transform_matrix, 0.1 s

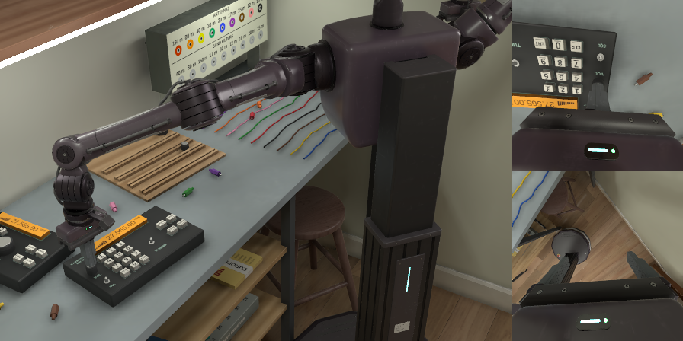R 325 -392 329, 0 0 -100, 0 -100 0, 110. L -25 770 79, 0 0 -100, -54 84 0, 0. Base. Camera -1244 736 1038, 81 -25 -53, -31 -95 -3
right matrix: 1.000 0.000 -0.003 0.325 0.000 -1.000 0.000 -0.392 -0.003 0.000 -1.000 0.329; gripper: 0.110
left matrix: -0.843 -0.538 -0.002 -0.025 -0.538 0.843 0.001 0.770 0.001 0.002 -1.000 0.079; gripper: 0.000
base: 0.000 0.000 0.000

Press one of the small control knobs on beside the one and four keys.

right matrix: 1.000 0.000 -0.003 0.325 0.000 -1.000 -0.001 -0.392 -0.003 0.001 -1.000 0.330
left matrix: -0.843 -0.539 0.006 -0.015 -0.539 0.843 -0.003 0.765 -0.003 -0.006 -1.000 0.089; gripper: 0.039
